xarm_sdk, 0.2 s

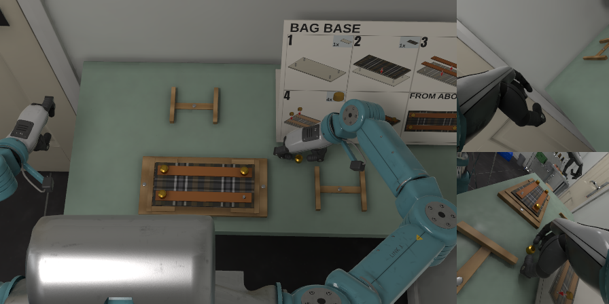R 488 -259 2, -1 0 -100, 5 100 0, 18, tips 17 24 107, 17 70 108, 7 43 74. L 504 274 119, 41 -7 -91, -89 16 -42, 19, tips 17 -23 106, 17 -70 108, 6 -43 74. Base. Camera -52 -124 1310, 39 2 -92, 3 -100 -1
right.set_servo_cartesian([488.0, -259.5, 2.5, 179.9, -0.3, 177.1])
right.set_gripper_position(159)
right.move_thumb(17.2, 23.6, 106.5)
right.move_index(17.4, 70.1, 107.5)
right.move_middle(6.7, 43.0, 73.7)
left.set_servo_cartesian([503.8, 274.0, 118.5, -155.3, 0.2, -99.8])
left.set_gripper_position(166)
left.move_thumb(17.2, -23.1, 106.4)
left.move_index(17.0, -70.3, 107.8)
left.move_middle(6.4, -43.3, 74.2)
base.move(0.0, 0.0, 0.0)

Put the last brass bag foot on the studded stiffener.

right.set_servo_cartesian([488.3, -259.2, -2.0, 179.9, -0.2, 177.1])
right.set_gripper_position(155)
right.move_index(17.4, 70.2, 107.5)
right.move_middle(6.7, 43.4, 73.5)
left.set_servo_cartesian([503.9, 273.8, 118.8, -155.3, 0.2, -99.8])
left.move_thumb(16.8, -23.0, 106.8)
left.move_index(16.8, -70.2, 107.1)
left.move_middle(6.4, -43.4, 74.2)
base.move(-0.1, -0.2, 0.0)
